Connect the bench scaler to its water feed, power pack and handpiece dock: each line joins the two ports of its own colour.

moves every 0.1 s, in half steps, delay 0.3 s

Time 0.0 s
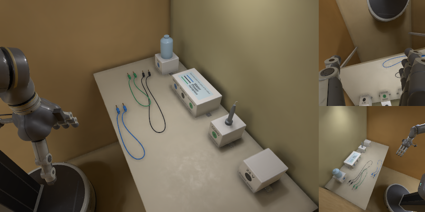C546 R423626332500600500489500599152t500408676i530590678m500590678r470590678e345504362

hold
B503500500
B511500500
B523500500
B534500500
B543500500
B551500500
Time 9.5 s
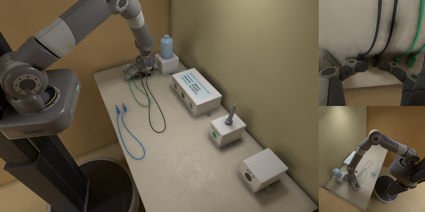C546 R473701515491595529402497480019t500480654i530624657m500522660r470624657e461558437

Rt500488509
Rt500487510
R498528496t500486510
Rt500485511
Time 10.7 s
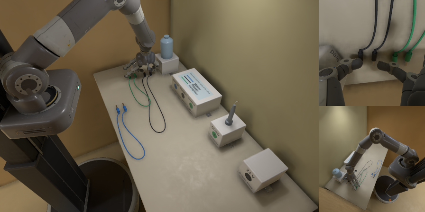C546 R473694515490596528402496480034t500465665i530624657m500522660r470624657e459554435

R500484500t500505497
R500494500
hold
hold
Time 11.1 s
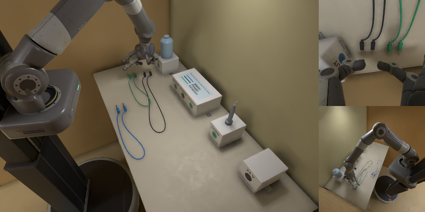C546 R473682515490595528402495480025t500474659i530624657m500522660r470624657e457545431

R493528491500502500500
R484556482500504500500
R486568483
R493562491500504500500
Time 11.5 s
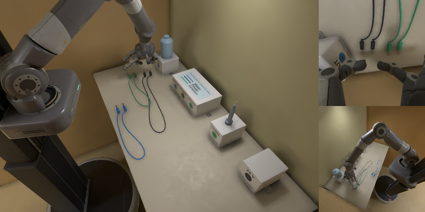C546 R473682515490595528402495480024t500475658i530624657m500522660r470624657e457544431

R498544496
R498524498
R494510499
R488506497
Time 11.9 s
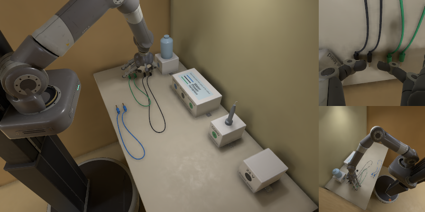C546 R470696512490596528402494483024t500475658i530624657m500522660r470624657e460551434

R481506496
R477508494
R477508494
R479508496
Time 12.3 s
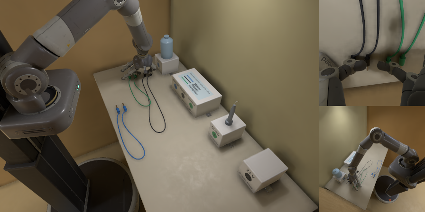C546 R468698512490596528402495483024t500475658i530624657m500522660r470624657e460553435

R486508498
R492510499
R496508500
Rt500499501
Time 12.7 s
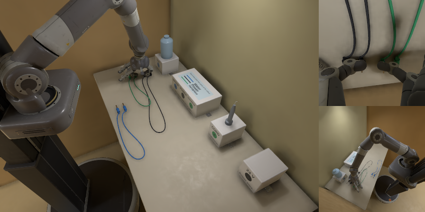C546 R464700511490596528402495483023t500476658i530624657m500522660r470624657e458553436

hold
Rt500498502
hold
R498496500t500497502
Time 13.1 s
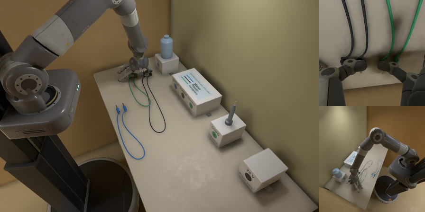C546 R463700511491596528402496483022t500477657i530624657m500522660r470624657e458552437

R498482500
R500456500t500499501
R500434498e482452482
R500424498t500501499
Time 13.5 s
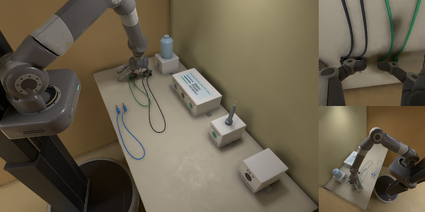C546 R463699511491596528402495483024t500475658i530624657m500522660r470624657e457552437

R500424500
R502442500
R500464500
R498484500
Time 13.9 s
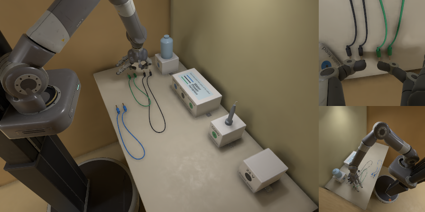C546 R463685511490595528402495483024t500475658i530624657m500522660r470624657e454543433

hold
hold
R523532504
R539564508500502500500
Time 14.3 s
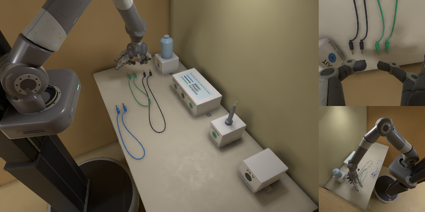C546 R463678511490596528402495483024t500475658i530624657m500522660r470624657e452537429

R535582506500504500500
R518578502500504500500
R504554500
R500528500
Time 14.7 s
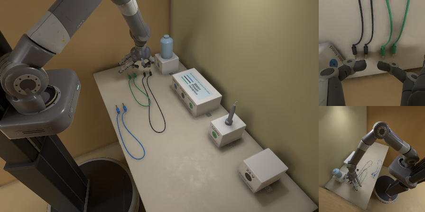C546 R469690512490596528401494484024t500475658i530624657m500522660r470624657e457547433

R494512499
R486506498
R481506496
R477506496
